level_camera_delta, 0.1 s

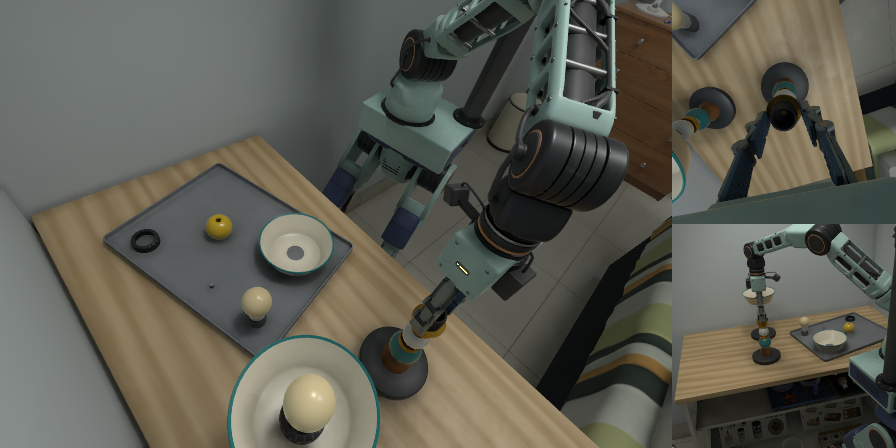R 225 441 231, -1 100 -1, 82 1 58, 48. Camera 667, 13 75 65, 99 -17 0

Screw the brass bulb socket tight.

R500500500500442500500
